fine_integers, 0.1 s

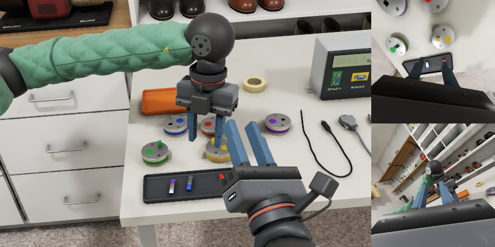R 588 491 221, -27 89 37, 82 41 -39, 30. L 527 648 83, -6 -9 -99, 94 -34 -2, 44. Camera 552 14 585, -8 80 -59, 100 6 -5
58784,49051,22145,-9250,-8021,-7415,3009,52704,64842,8340,25358,17777,-1570,4424

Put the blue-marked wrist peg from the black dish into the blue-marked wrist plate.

58795,49037,22139,-9251,-8017,-7413,3009,51364,62920,7656,24142,19753,-679,3224
